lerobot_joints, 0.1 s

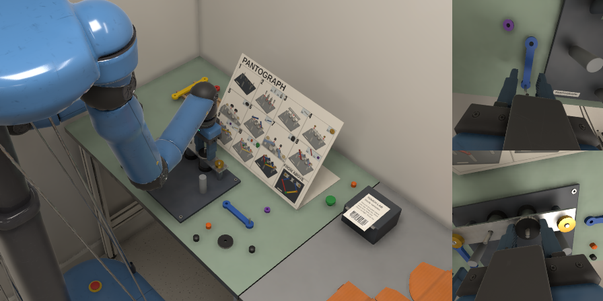R joints -24 10 86 0 -95 24, 462 -48 862, 0 0 -100, 0 -100 0, 42. L joints -8 -14 107 0 -94 5, 346 179 843, 0 0 -100, -5 -100 0, 34. Torso joints 780. Base. Camera -341 -1011 2146, 47 51 -72, 74 -67 0
{"right_j1.pos": -23.7, "right_j2.pos": 9.7, "right_j3.pos": 85.6, "right_j4.pos": 0.0, "right_j5.pos": -95.5, "right_j6.pos": 23.8, "right_grip.pos": 45, "left_j1.pos": -7.9, "left_j2.pos": -13.8, "left_j3.pos": 107.4, "left_j4.pos": 0.0, "left_j5.pos": -93.7, "left_j6.pos": 4.9, "left_grip.pos": 37, "t1.pos": 780.2, "forward.pos": 0.0, "left.pos": 0.0, "turn_left.pos": 0.0}

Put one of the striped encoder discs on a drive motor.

{"right_j1.pos": -23.7, "right_j2.pos": 9.7, "right_j3.pos": 85.1, "right_j4.pos": 0.1, "right_j5.pos": -94.9, "right_j6.pos": 23.8, "right_grip.pos": 35, "left_j1.pos": -7.9, "left_j2.pos": -13.8, "left_j3.pos": 107.4, "left_j4.pos": 0.0, "left_j5.pos": -93.7, "left_j6.pos": 4.9, "left_grip.pos": 37, "t1.pos": 780.2, "forward.pos": -0.1, "left.pos": 0.0, "turn_left.pos": 0.0}
